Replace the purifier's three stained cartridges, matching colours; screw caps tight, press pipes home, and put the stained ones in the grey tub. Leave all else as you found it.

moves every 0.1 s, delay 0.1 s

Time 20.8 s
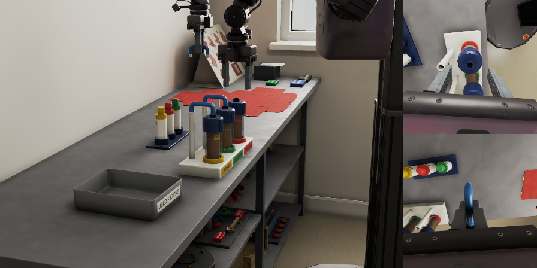C515 R497572784500600499536501593011e565484810 L527591713500600501585501448065e534483648

R487494539e496499496
R491495529 L501500499
R495496516
R499498506
hold
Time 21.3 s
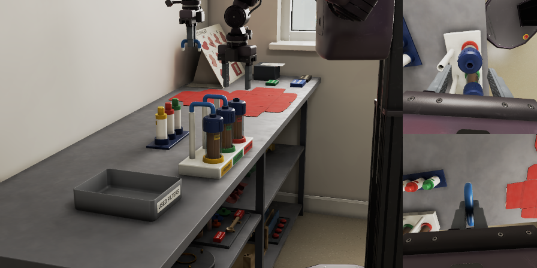C515 R491570800500600500536500593011e565484809 L527591714500600500585500448065e534483648

hold
hold
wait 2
R502499498
R503499496 L501499498
hold
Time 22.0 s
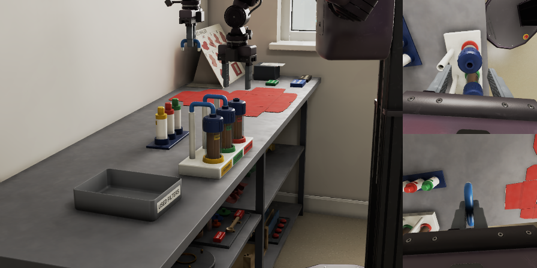C515 R492570800500600500536500593011e565484809 L527591713500600500585500448065e534483648

hold
hold
L501506498
L501514498
L500522498
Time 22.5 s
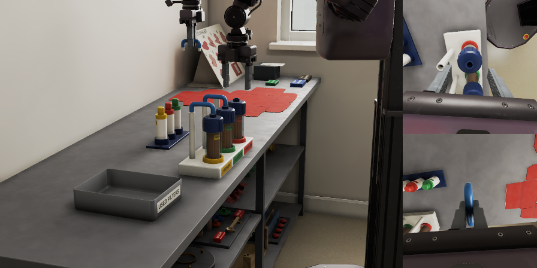C515 R492570800500600500536500593011e565484809 L527593713500600500585500448065e533485649

L500527498500500500500
L501528498
L501526498
L501520499
L501513499
